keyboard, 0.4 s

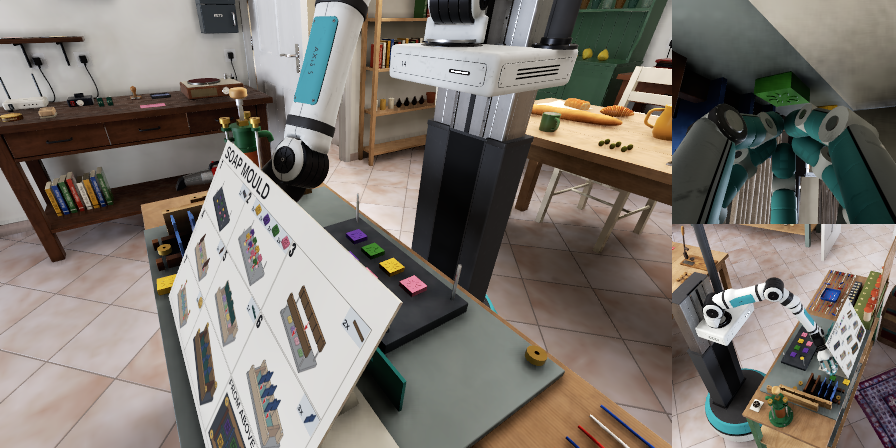R -229 375 523, -69 72 9, -62 -52 -59, 12, tips 0 -14 147, 13 -5 147, 8 12 146, -8 11 147, -13 -4 147. Base. Camera 441, 0 52 86, 100 0 0

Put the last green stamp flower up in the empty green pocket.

> a17 f18 w3 x1
